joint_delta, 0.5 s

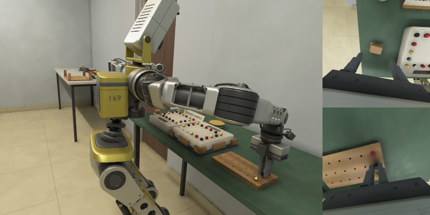R joints 107 75 -121 102 -88 75 -164, 403 -399 30, 0 0 -100, 18 -98 0, 12. L joints 78 99 -75 119 93 -92 21, 303 436 109, 0 0 -100, 0 -100 0, 76. Torso joints 351. Base. Camera -187 -879 429, 35 90 -27, 93 -35 5

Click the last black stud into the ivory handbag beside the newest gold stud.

R552503550566526591562488 B500500500
